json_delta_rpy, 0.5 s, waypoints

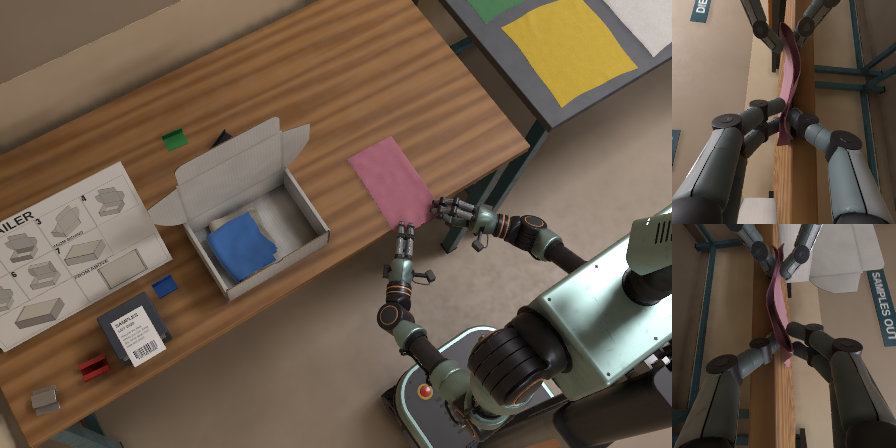R 471 -38 811, 76 65 -5, 6 0 100, 5, tips 0 -10 146, 12 11 147, -12 14 146. L 472 59 811, 75 -66 -5, -7 0 -100, 1, tips 0 11 146, 12 -7 147, -12 -6 147. Base. Camera 76 652 2476, 28 -25 -93, -56 -83 6

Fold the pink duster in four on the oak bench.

{"right": {"position": {"x": -0.7, "y": 0.0, "z": -1.5}, "grip": 0.00, "thumb": {"thumb_x": 0.0, "thumb_y": 8.5, "thumb_z": 0.2}, "index": {"index_x": 0.0, "index_y": -9.8, "index_z": -0.4}, "middle": {"middle_x": 0.0, "middle_y": -7.7, "middle_z": 0.3}}, "left": {"position": {"x": -0.6, "y": -0.2, "z": -1.9}, "thumb": {"thumb_x": 0.0, "thumb_y": -22.2, "thumb_z": -10.1}, "index": {"index_x": 0.0, "index_y": 17.6, "index_z": -7.6}, "middle": {"middle_x": 0.0, "middle_y": 18.9, "middle_z": -8.0}}, "base": {"forward": 0.2, "left": 0.1, "turn_left": 0.0}}
